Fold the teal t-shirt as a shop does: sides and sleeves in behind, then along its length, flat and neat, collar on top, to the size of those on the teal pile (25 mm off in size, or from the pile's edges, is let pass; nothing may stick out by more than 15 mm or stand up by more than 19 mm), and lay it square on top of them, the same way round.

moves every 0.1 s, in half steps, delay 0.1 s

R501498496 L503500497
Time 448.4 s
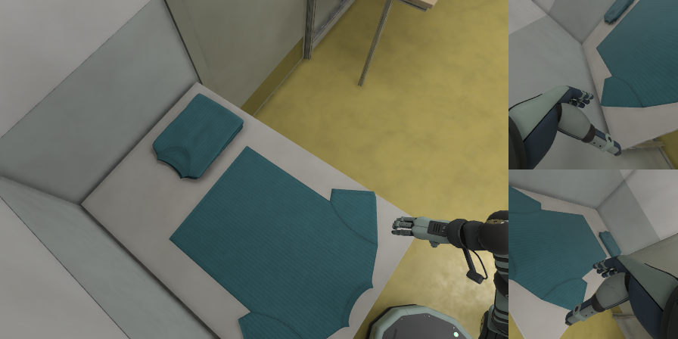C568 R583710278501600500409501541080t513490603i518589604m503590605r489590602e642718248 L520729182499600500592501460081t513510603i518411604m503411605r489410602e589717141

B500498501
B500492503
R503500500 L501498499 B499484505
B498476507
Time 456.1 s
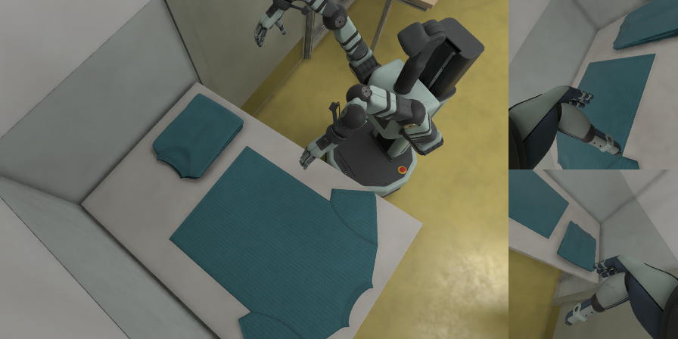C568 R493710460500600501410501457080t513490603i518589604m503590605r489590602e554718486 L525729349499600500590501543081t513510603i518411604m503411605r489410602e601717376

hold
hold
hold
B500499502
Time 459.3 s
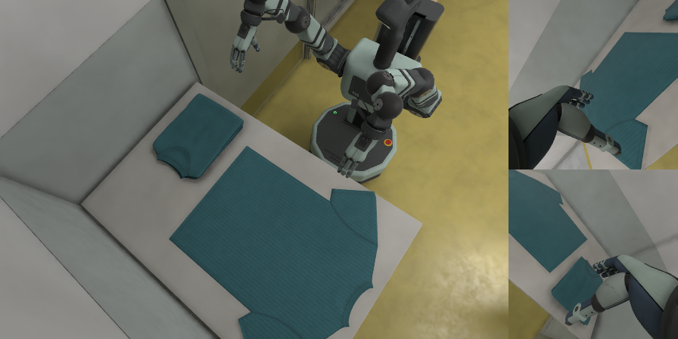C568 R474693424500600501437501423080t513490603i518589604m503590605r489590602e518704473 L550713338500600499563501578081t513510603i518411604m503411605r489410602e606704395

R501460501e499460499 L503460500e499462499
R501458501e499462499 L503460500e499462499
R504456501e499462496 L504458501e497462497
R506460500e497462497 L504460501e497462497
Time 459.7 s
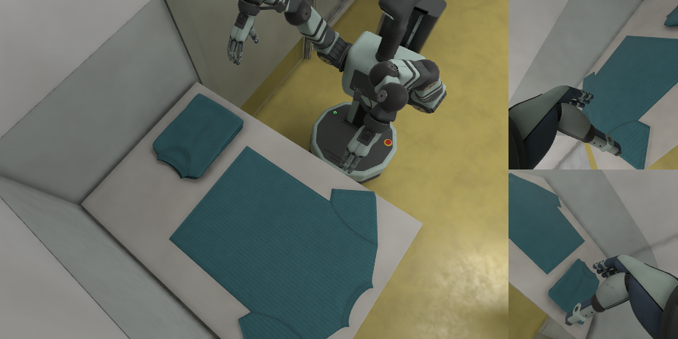C568 R473684425500600501437501423080t513490603i518589604m503590605r489590602e518695473 L549704338500600500563501578081t513510603i518411604m503411605r489410602e606695395

R503460500e497462497 L503460500e497462497
R503458500e499460499 L503460500e500460497
R504456501e500460497 L504458501e499460499
R504458501e500460497 L504458501e497462497
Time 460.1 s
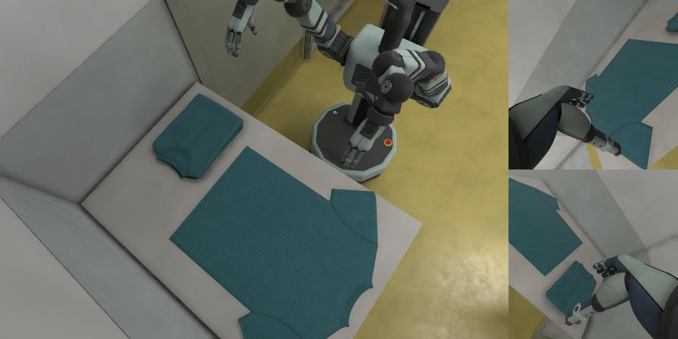C568 R473675424500600501437501423080t513490603i518589604m503590605r489590602e518686472 L549695338500600500563501578081t513510603i518411604m503411605r489410602e606686395

R504460501e499460499 L504460501e497462497
R504458501e499460496 L503458500e497462497
R503458500e499462496 L503460500e499460499
R504462499e499462499 L504462501e500462497
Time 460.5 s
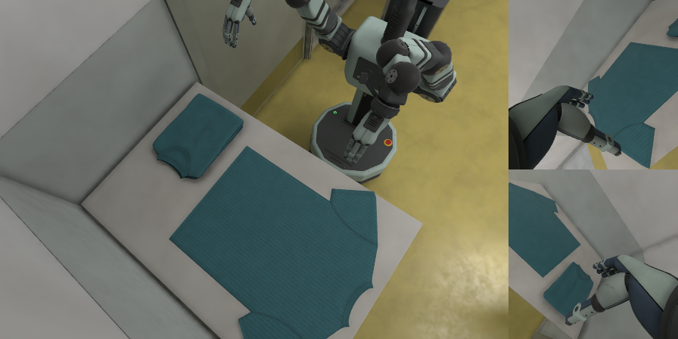C568 R473666425500600501437501423080t513490603i518589604m503590605r489590602e518677473 L549686338500600500563501578081t513510603i518411604m503411605r489410602e606677395

R506458500e499462496 L504458501e497462497
R504458501e497462497 L504460501e497462497
R504458501e499460499 L503460500e497460497
R504458501e499460499 L503458500e497460497
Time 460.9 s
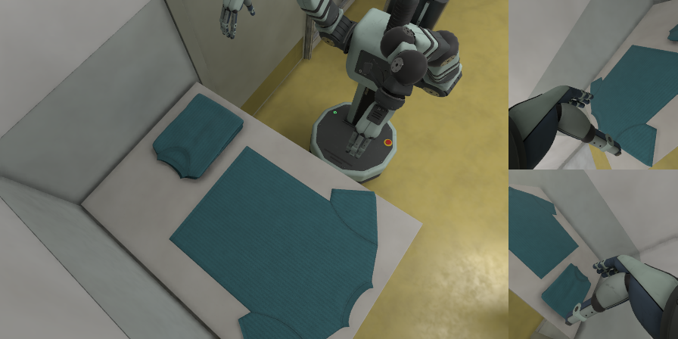C568 R473657424500600501437501423080t513490603i518589604m503590605r489590602e518668472 L550677338500600500563501578081t513510603i518411604m503411605r489410602e606668395

R504458501e499460496 L504458501e499460499
R503458500e499462496 L504458501e499462499
R503460500e499462496 L504460501e497462497
R504460501e499462499 L504460501e497462497
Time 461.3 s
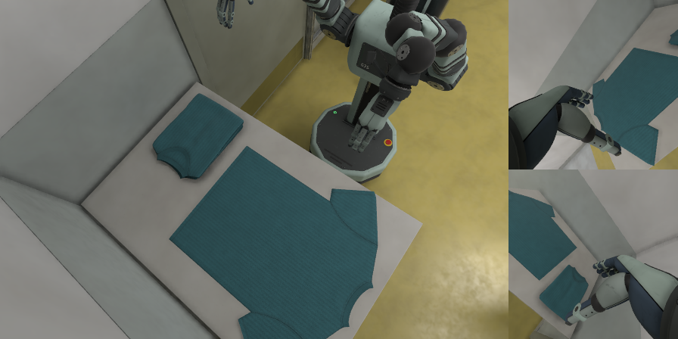C568 R473648424500600501437501423080t513490603i518589604m503590605r489590602e518659473 L549668338500600500563501578081t513510603i518411604m503411605r489410602e606659395

R504458501e499460499 L504460499e497462497
R504460501e499460499 L504460501e500462497
R506458500e499462496 L504458501e499462499
R504458501e499464496 L504460501e497464497
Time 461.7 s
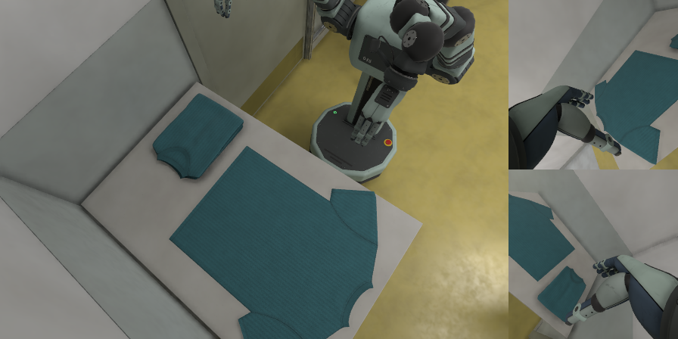C568 R473639424500600501437501423080t513490603i518589604m503590605r489590602e518650473 L549659338500600500563501578081t513510603i518411604m503411605r489410602e606650395

R504462501e497462497 L504462501e497464497
R504466501e499460501 L504468501e503460494
R504472501e499462504 L504474501e508460491
R506480500e499474501 L506482500e504474493
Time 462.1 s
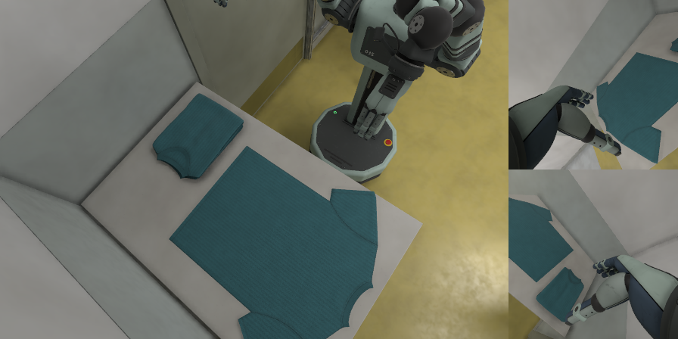C568 R473632425500600501437501423080t513490603i518589604m503590605r489590602e518642473 L549651338500600500563501578081t513510603i518411604m503411605r489410602e606641395

R506490500e499490499 L506490500e499490496
hold
hold
hold
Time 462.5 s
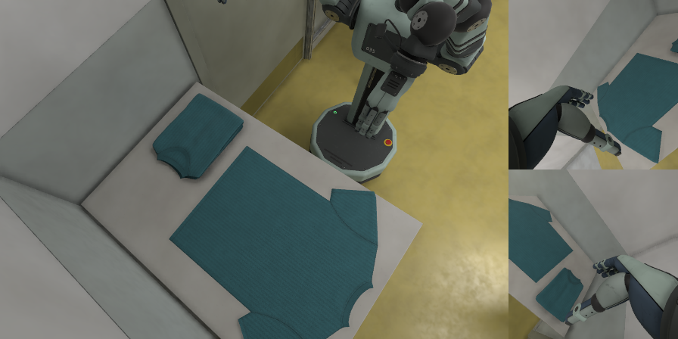C568 R473630424500600501437501423080t513490603i518589604m503590605r489590602e518638474 L550650338500600500563501578081t513510603i518411604m503411605r489410602e607637394

hold
hold
R503510494m500499500r500499500 L508510500m500501500r500501500e517494491
R501526487t500501500i500499500 L513524496t500499500i500501500e539488482
R500532483t500504501i500498501m500499500 L515528495t500496501i500502501r500501500e549488478
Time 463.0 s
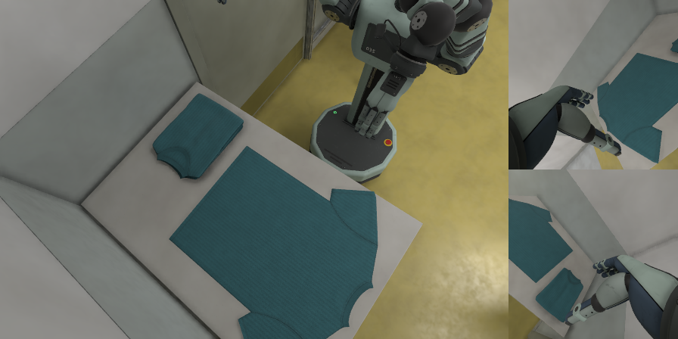C568 R473631424500600501437501423080t513490603i518589604m503589605r489590602e518638474 L550650338500600500563501578081t513510603i518411604m503411605r489410602e609637394

R501532482t500501500i500499500m500499500r500499500 L515530495t500499500i500501500m500501500r500501500e548490479
R500536480i500499500m500498500r500499500 L514532497i500501500m500502500r500501500
R498538482t500500501i500499500m500498500r500498500 L514534497t500499500i500501500m500502500r500502500
R498540479500498500500e514494486 L514532497
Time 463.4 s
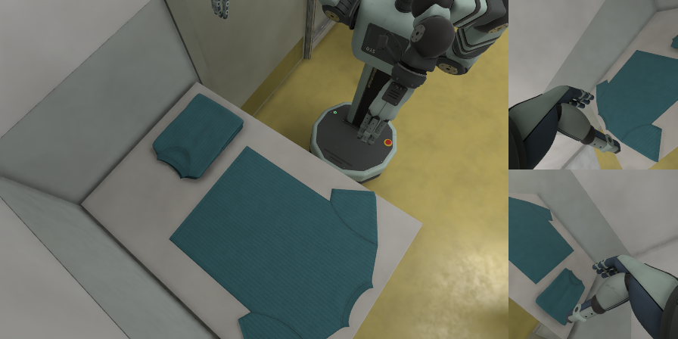C568 R472639420500600501437501423080t513492604i518587605m503588605r490588602e516639472 L552657337500600500563501578081t513508604i518413605m503412605r490412602e620634389

R501542479501498499500m500499500e548474482 L513532496t500499501m500501500
R501542482t500502501i500499501m500498500r500499500e567470468 L517538494t500499501i500502501m500502500r500502500
R500546480r500499500e568480452 L521544495
R495554476t500502501i500497501m500498500r500498500e563492444 L521550493t500498500m500501500r500502500
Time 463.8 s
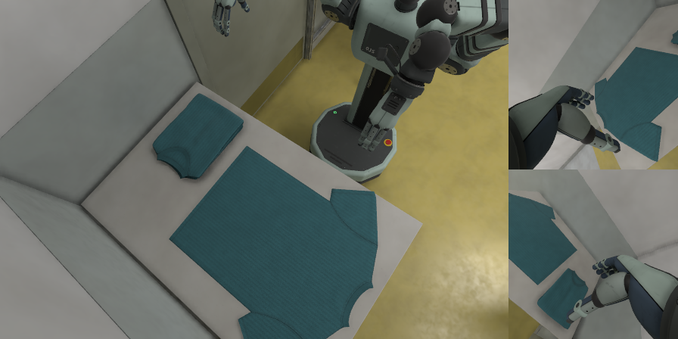C568 R471648415501600502437502422080t513492604i518587605m503586605r490587602e525635468 L554665336500600500563501578081t513508604i518414605m503414605r490414602e628635383

R491562472t500502501i500496501m500499500e554500447 L518556493t500494501i500504500m500501500
R490568471499500501500t500510502i500492501m500496500r500497500e544504454 L517562494t499500500i500500499m500502500r500501500
R491574472t500502500i500500499m500498500e534510455 L518564493t500498500i500502499m500503500r500502500
R492580473t500501499i500500499m500499500r500497500 L521566493i500502500m500504500r500503500
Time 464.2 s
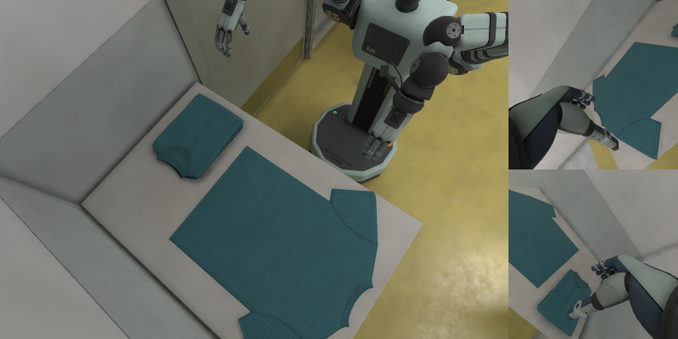C568 R469662409500600501437501422074t513496605i518582606m503584605r490584602e537634457 L558678334499600500563501578075t513504605i518418606m503415605r490415602e636638376

R492582470t500504500i500499500m500498500 L523570494t500499500m500501500r500503500
R492586468t500498499i500499500r500499500 L521574493t500491501i500507501m500504500r500503500
R492590468t500500499i500498500m500497500r500498500 L521578493t500498500i500502500m500503500
R491594469t500505500i500497500r500497500 L521580493t500498499i500502500m500504500r500503500
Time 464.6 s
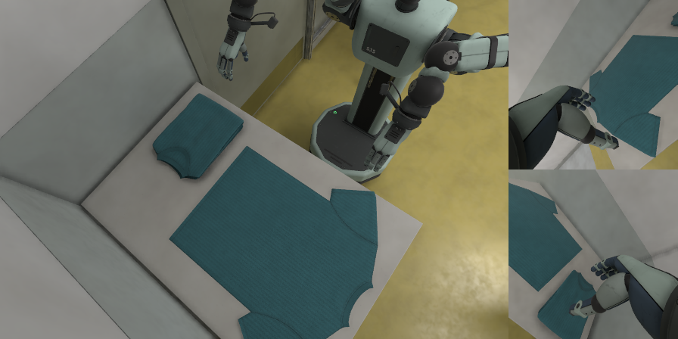C568 R467680402500600501437500422068t513500605i518580606m503581605r490582602e541638446 L562694332499600500563501578070t513502605i518420606m503419605r490419602e643644369

R492594470497500500500t499500500i500501500r500499500 L521580493t500502500m500501500
R494596472t500502500i500498500m500497500r500497500e490522476 L521582493t500491500i500506500m500504500r500503500
R492594473t500505500i500498500m500498500e481512490 L520582494t500500499i500501500m500501500r500501500
R494594475t500514500i500493500m500496500r500496500e474512495 L517582494t500499499i500501500m500503500r500503500
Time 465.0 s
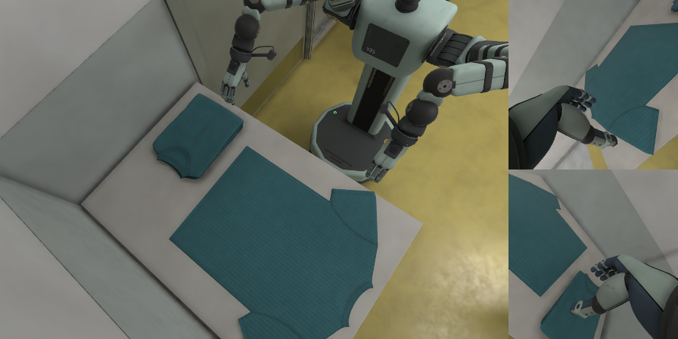C568 R465701395500600500437500422066t513501605i518579606m503579605r490580602e541644438 L567712329499600500563501578064t513499605i518423606m504422605r490422602e648650362

R494594477t500500499i500500499r500498500e467516494 L517580494t500502500i500501500
R494594477t500498500i500498500m500497500r500497500e463522489 L517578494t500493501i500506500m500504500r500503500
R494588477e460526489 L514576494t500498500i500501500m500501500e499540472
R495586482t500501500i500499500m499500500r500498500e463534484 L514574494t500494500i500501500m500501500r500502500e498542473
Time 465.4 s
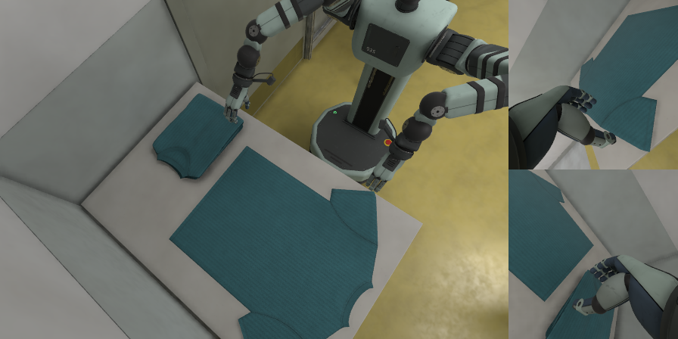C568 R463722389500600500437500422057t513506604i518576605m503575605r490576602e535647436 L570730327499600500563501578058t513497605i517427606m504425605r490424602e649658356

R495584485t500506500i500497500m500499500 L514570494t500503499i500499500e497538477
R497578486t500499500i500500499r500499500 L513566496500500500500t500500499m500501500e494534480
R498572487t500502500i500499500 L511562497t500497500i500502500m500502500r500501500e493534482
R497568489t500499500i500499500m500498500r500498500 L510558498t500499500i500500499m500501500r500501500e494534483
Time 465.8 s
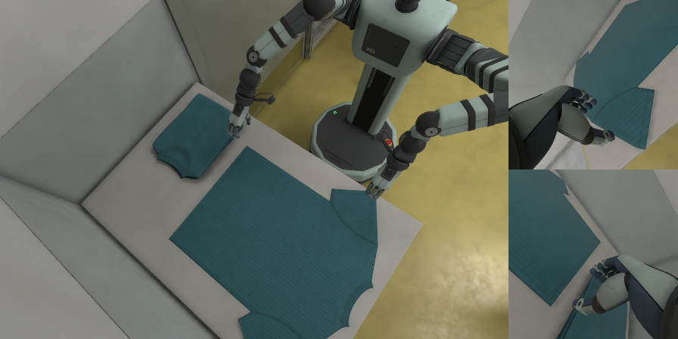C568 R462741385500600500438500422053t513508605i517573605m503574605r490574602e528655432 L573746325500600500562500578055t513495604i517427606m504426605r490426602e649666351

R497564492 L507554498i500501500m500501500
R498560493m500499500 L507550498t499500500r500501500
R498556493t500505500i500497500m500499500 L507544498m500501500
R497550494t500500499i500499500m500499500 L507540498r500501500
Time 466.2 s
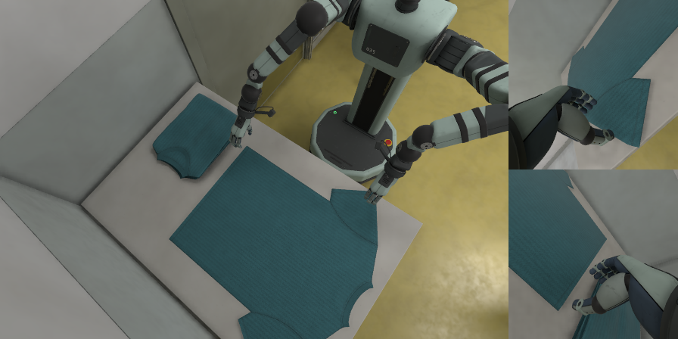C568 R461756382500600500438500422053t513507605i517572605m503573605r490572602e523664427 L575759324500600500563500578053t513493604i517428605m504428605r490427602e648673348

R499544496t500503500i500498500 L507538498
R500540497t500498500i500501500m500499500r500499500 L506534500t501499500r500501500
R500538497m500499500 L503532500t501500500i500501500m500501500
R500536497499502499500t500499500i501500500m500499500 L503530500t500499500i500500499
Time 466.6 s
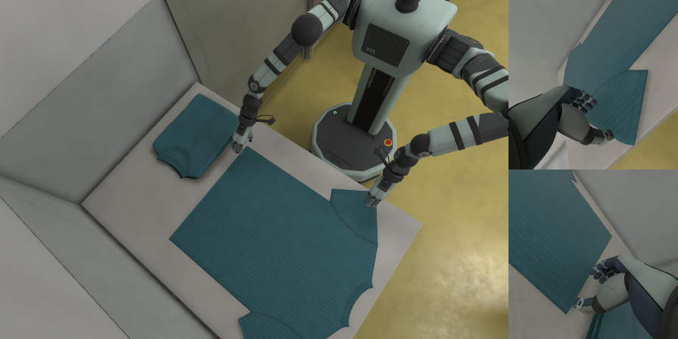C568 R461767380500600500438500422049t513509605i517570605m503572605r490572602e520672425 L576768324500600500562500578052t512492605i517428606m504428605r490428602e648678346

R500536497i500499500 L503528500i500501500
R499526499 L503520503
L503508503
hold
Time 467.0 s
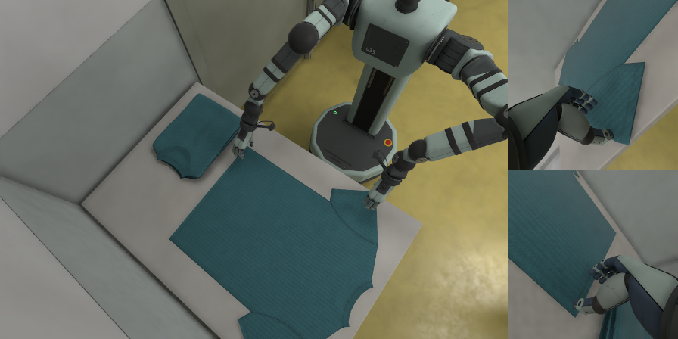C568 R460774379500600500437500422050t513508605i518570605m503571605r490571602e518677424 L577774323500600500563500578050t512492605i517429605m504429605r490428602e646681345

hold
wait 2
R500498503 L500498503
R501498504 L500496503
hold
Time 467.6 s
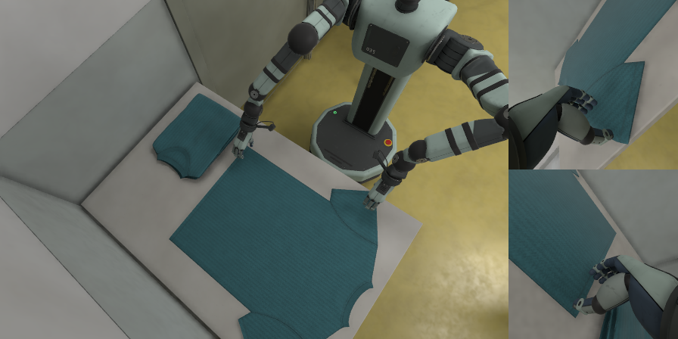C568 R460774379500600500437500422050t513508605i517570605m503571605r490571602e518678424 L577775323500600500562500578050t512492605i517429606m504429605r490428602e646681345

hold
hold
R499504501 L500504503
R497510503 L500510503
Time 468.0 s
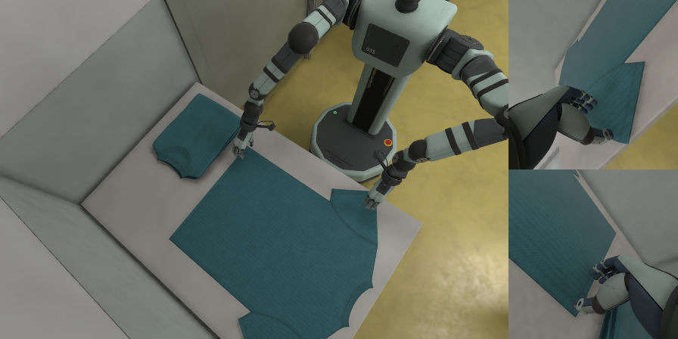C568 R460774379500600500437500422050t513508605i517570605m503571605r490571602e518677424 L577774323500600500562500578050t512492605i517429606m504429605r490428602e647681345

R494516503 L499516501
R493520502 L499520501
R493522502 L499522501501502499500
R493522502 L499522501
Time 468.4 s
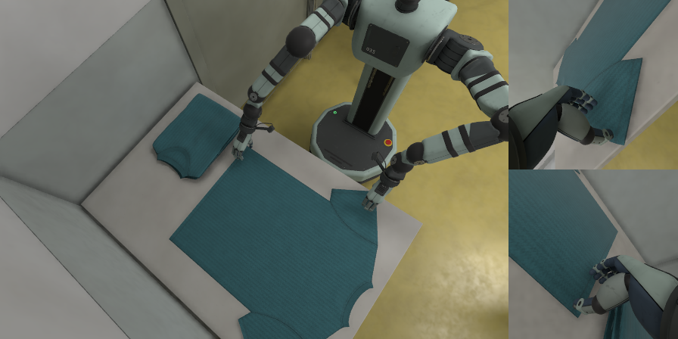C568 R459779379500600500437500422050t513508605i517570605m503571605r490571602e517680424 L576779323500600500563500578050t512492605i517429606m504429605r490428602e645683345

R496516501499498501500 L499516501
R497512503 L499512501
hold
hold
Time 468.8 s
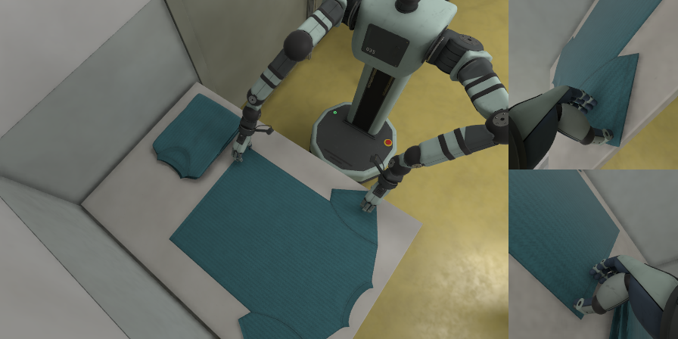C568 R458782379500600500438500422050t513508605i517570605m503571605r490571602e515684424 L576782323501600501563499577050t512492605i517429606m504429605r490428602e643685344

hold
R500500503 L500500503
R500502503 L500502503
R501506501 L500504503
R501506501 L501506501
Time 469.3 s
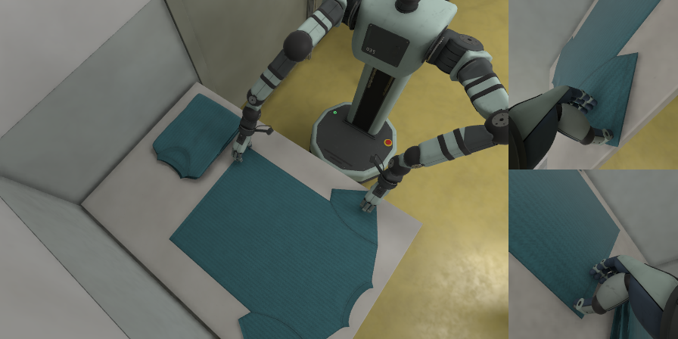C568 R458783379500600500438499422050t513508605i517570605m503571605r490571602e515685424 L576783323500600501563499577050t512492605i517429606m504429605r490428602e643685344

R501504501 L501506501
R500504503 L500504503
R500506503 L501506501
R501506501 L501506501
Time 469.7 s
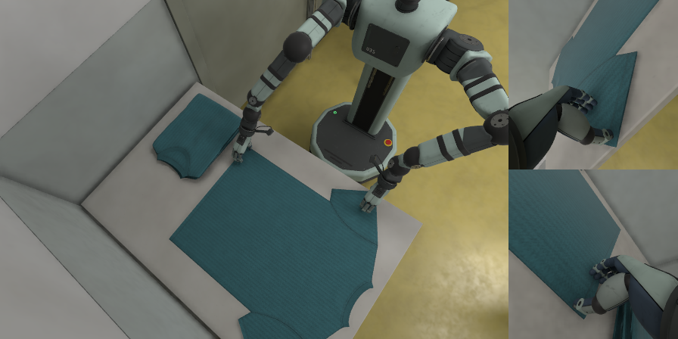C568 R458784379499600499438499422050t513508605i517570605m503571605r490571602e514686424 L576784323500600500563500578050t512492605i517430606m504429605r490428602e642686344

R501508501i500501500
Lt500501500
Li501499500
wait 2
Lt501500500m499500501
Rt500504500i500498500m500497500r500497500 Lt500497500i500502500m500503501r500503500
Rt500510500i500495500r500493500 Lt501490500i500505500m500503500r500507500
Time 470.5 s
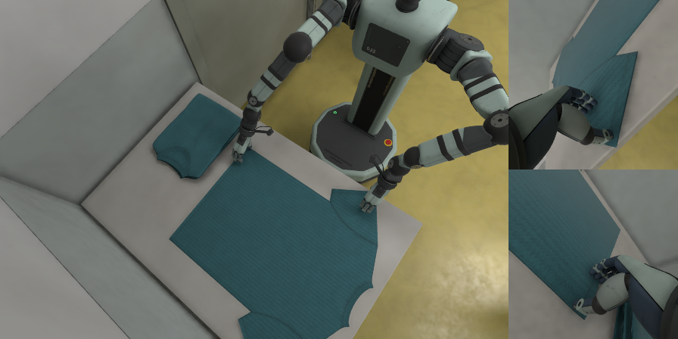C568 R458784379499600499438499422050t513508604i517570605m503571605r490571602e514686424 L576784323500600500563500578050t513492605i518430605m503430605r490428602e642686344

Rt501520497i500489499m500495499 Lt501480497i500511499m500506499
Rt502526495i500485498m500492499r500495500 Lt502475495i500515498m500508499r500506500
Rt502526493i500484497m500490499r500495500 Lt502476493i499516497m500510498r500506500
Rt501513496i500489498r500493500 Lt501489497i499510498m500507499r500507500
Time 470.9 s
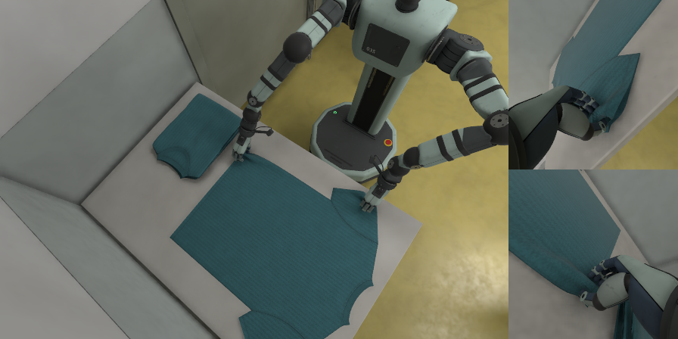C568 R457784379499600499438499422020t514528602i517559604m503564604r490564602e514687424 L576784323500600500563500578020t514471602i518441604m504437604r490436602e642686344

Rt500502500m500494500r500492500 L504504504t500499500m500505500r500508500
Rt499495503i500498501m500497501r500492500 L503504506t499506503i500501501r500507500
R501506504t499493503i500500501m500499501 Lt499508503i501499501m500501501
Rt499493503m500499501r500496500 L503506503t499507503r500504500
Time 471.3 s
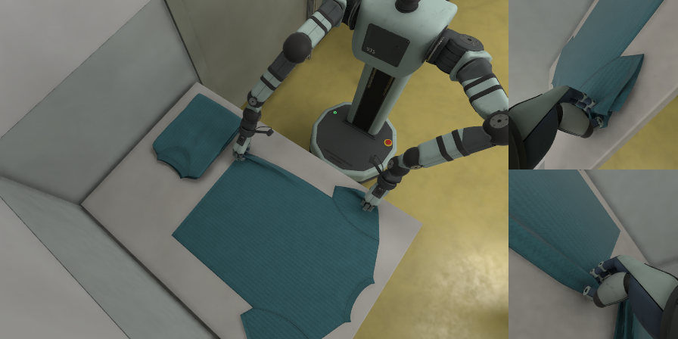C568 R458784379499600499438499422008t514533601i518552604m504556604r490555602e514687424 L576784323500600500563500578009t514467601i517447603m504443603r490445602e642687344

Ri500501501r500497500 Lt499506502i500499501m500500501
R501508504t499495502i500502501m500500501 Li500498501
Lt499504501
Rt499494501i500504501m500502501r499502500 Lt500505501i500496501m500499501r499498500
Rt499492501i500506501m500503501r499506500 Lt500506501i500495501m500498501r500495500
Rr500507500 Lt500506501r500494500
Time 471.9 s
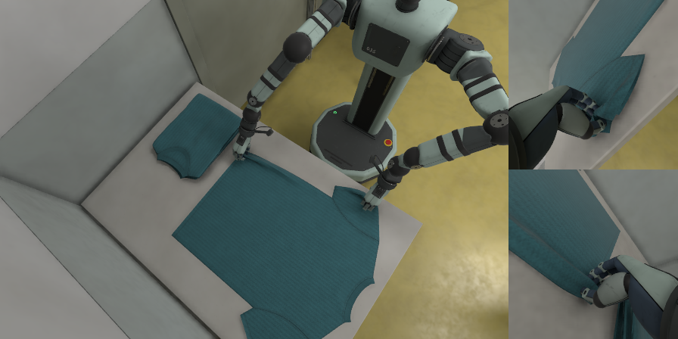C568 R457784379499600499438499422013t513528603i517553604m504556604r490552602e514687424 L576784323500600500563500578016t513474603i517447604m504444604r490447602e642687344

Rt500492502i500506501m500503501r500505500 Lt500506501i500495501
Rt500493502 L503506503t500506501i501495501m500497501
R503508503t500497501i500502501m500501501r500497500 Lt500500501i500500501m500501501r500502500
Rt500505499i500496500m500499500r500494500 Lt500492499i500502500m500501500r500505500
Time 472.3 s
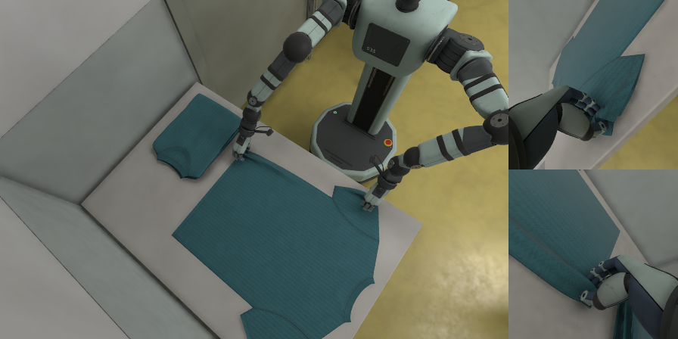C568 R457784379499600499438499422021t513523604i517557605m504558605r489559602e514687424 L576784323500600500563500578022t513478604i517444604m504443604r490442602e642686344

Rt501514496i500492498m500496499 Lt501482495i500507498m500504499
R503508506t502519494i500489497m500494498 Lt502475491i500512496m500506498r500504500
Rt502522491i500487496m500493498r500498500 Lt503478490i500512496m500507498
Rt502517492i500489496m500494498r500498500 Lt502485493i499510497m500505499r500502500
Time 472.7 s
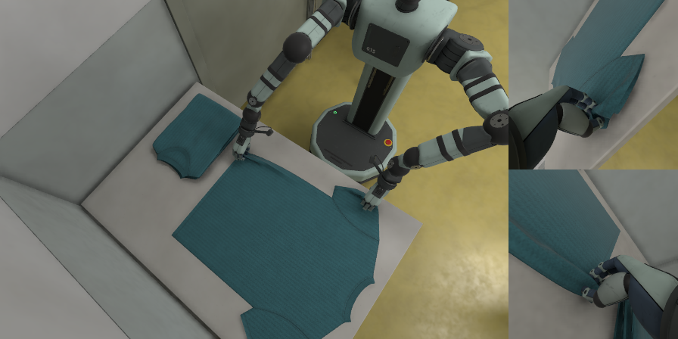C568 R457784379499600499438499422006t514534601i517551604m504554604r489553602e514687424 L576784323500600500563500578003t514464601i518449603m504446603r490446602e642687344

Rt502515493i499489496m500494499r500498500 Li499510497m500504499r500502500
R504506504t502515493r500498500 Lt502486493i499511496m500504499r500503500
Rt502516493i499488496m500494499r500498500 L503506503t502485493i500512496m500505499r500503500
Rt502517492i500487496m500494498r500498500 Li500513496
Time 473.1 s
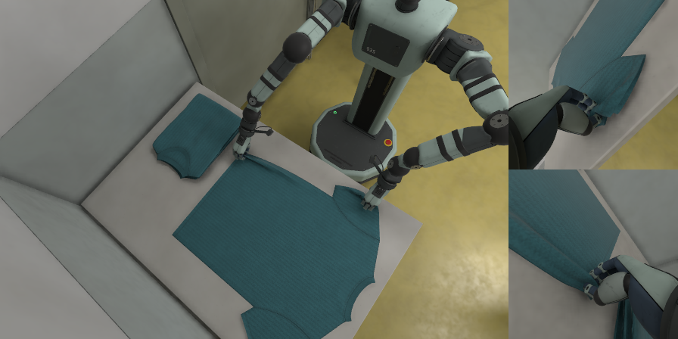C568 R457784379499600499438499422001t514537601i517550604m503552604r490551602e514687424 L576784323500600500563500578000t513462600i517449603m504450603r490449602e642687344

R501508504i500486495m500493498r500498500 Lm500505499r500502500
Rt502518491r500497500 Lt502484492i499514496m500505499r500502500
Ri499486495m501493498 L501508504t502483491i499514495m500506498r500502500
Li499514495r500502500
Rt502519490i499485494m501493497 Lt502482491i499515494
Rm500492497r500499500
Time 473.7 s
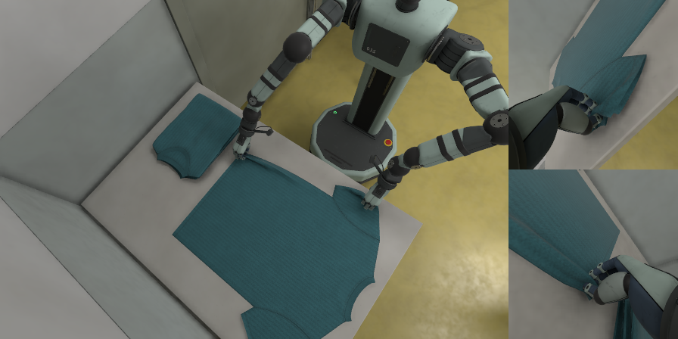C568 R457784379499600499438498422001t514537602i518550605m504550604r489547602e514687424 L576784323499600500563500578000t514462601i518450604m503452604r490453602e642687344

Lr500501500
R504506504r500499500 L504506504t503481490m501506498
R506502506 L506502506
R507496507503502497500r500499500 L507496507
R510488510t501520490 L509488508r500501500
